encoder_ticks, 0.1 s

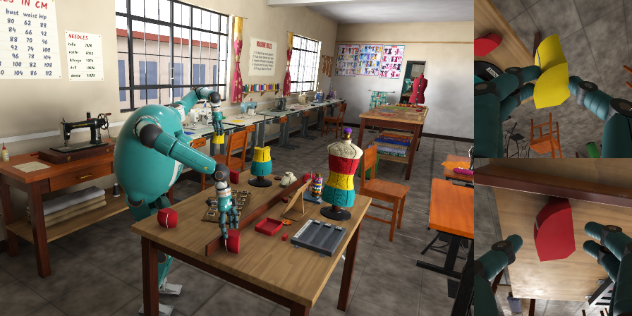R joints 76 90 -90 79 101 -53 -72, 488 -563 868, 21 -6 -98, 24 97 -1, 69, tips 0 -44 146, 12 43 147, -12 43 147. L joints 106 104 -74 142 107 -96 3, 287 332 1072, 8 19 -98, -54 83 11, 31, tips 0 24 145, 12 -21 146, -12 -27 147. Torso joints 474. Base. Camera 607 -1707 1492, -9 96 -27, 99 11 5
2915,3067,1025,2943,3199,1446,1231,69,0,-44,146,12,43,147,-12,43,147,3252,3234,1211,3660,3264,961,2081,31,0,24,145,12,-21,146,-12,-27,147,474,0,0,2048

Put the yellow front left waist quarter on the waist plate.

2895,3045,1025,2923,3198,1467,1230,70,0,-43,145,12,42,147,-12,43,147,3252,3234,1211,3660,3264,961,2081,16,0,9,141,12,-13,143,-12,-10,143,474,0,0,2048
